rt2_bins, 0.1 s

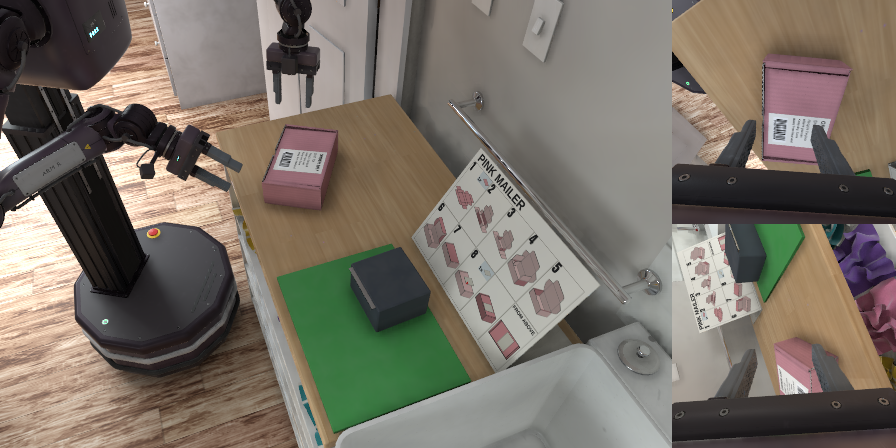R 423 -164 136, 86 -1 -50, -50 1 -86, 60. L 508 69 178, -2 -17 -98, 100 -1 -2, 60. Base. Camera 784 -930 885, -12 66 -74, 98 17 0

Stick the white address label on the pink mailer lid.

0 128 129 128 128 128 128 117 127 135 131 128 127 128 116 128 128 128
